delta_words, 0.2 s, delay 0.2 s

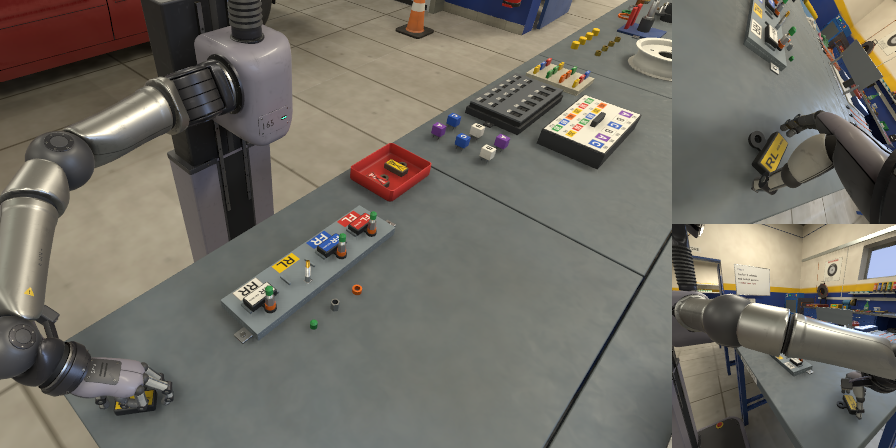R -263 655 325, 0 100 0, 99 0 17, 72, tips 13 -3 104, 20 81 106, 5 82 105, -8 34 55. Base. Camera 1524, 3 68 74, 100 -4 0

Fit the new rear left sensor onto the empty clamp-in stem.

R down 3 close 9t500508500i500493500m500493500r500500500 B500500500
